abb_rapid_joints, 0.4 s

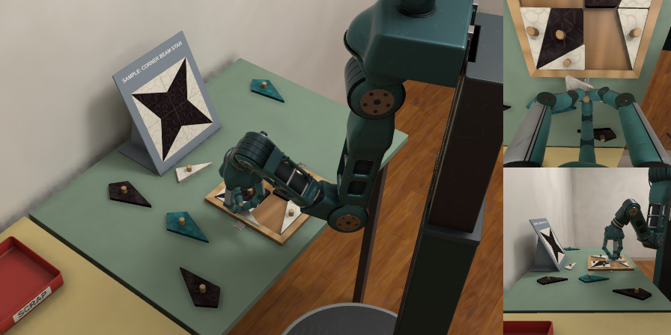R joints -16 -3 139 -39 -112 -137, 344 10 79, 1 1 -100, -65 76 0, 7, tips 0 -13 151, 9 5 150, -10 6 150. Torso joints 652. Base. Camera -24 1076 1290, 22 -68 -69, -95 -30 0
MoveAbsJ [-16.1,-2.6,139.2,-38.8,-111.7,-136.9], vmax, fine, tool0;
g_MoveTo 6.7;
Set_thumb [0.0,-12.7,150.6];
Set_index [9.4,5.4,150.0];
Set_middle [-9.8,5.7,150.1];
Set_torso [652.2];
Set_base [0.0,0.0,0.0];

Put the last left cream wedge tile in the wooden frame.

MoveAbsJ [-10.1,-12.5,142.5,-35.8,-104.5,-136.1], vmax, fine, tool0;
g_MoveTo 6.2;
Set_thumb [0.0,5.3,140.5];
Set_index [-12.5,-6.5,134.0];
Set_middle [13.1,-7.3,133.2];
Set_base [-0.1,0.0,0.0];
